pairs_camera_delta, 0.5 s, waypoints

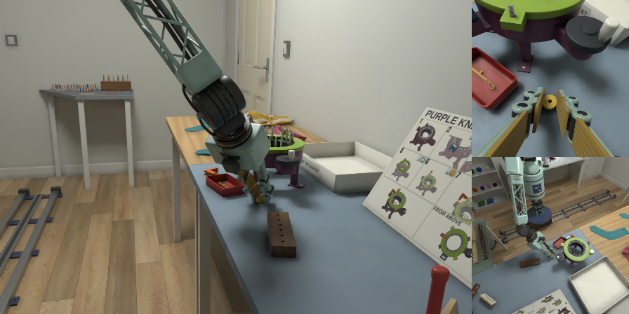R 66 96 1072, 30 62 73, 86 16 -49, 24. Camera 1177, 2 -96 -28

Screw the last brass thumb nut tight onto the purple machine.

position x=-4 y=-108 z=-1 grip=-11
